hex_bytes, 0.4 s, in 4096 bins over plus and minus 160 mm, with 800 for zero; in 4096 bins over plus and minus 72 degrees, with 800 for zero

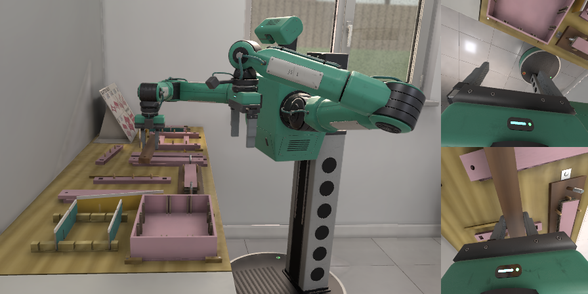R -261 395 1487, 0 100 1, 100 0 5, 38. L 65 233 995, 1 100 0, -28 0 96, 110. Base. Camera 506, 1 25 97, 100 -4 0

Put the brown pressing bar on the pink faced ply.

4D3BBF8058047F97F1B5D8007FC802800800800000800800800
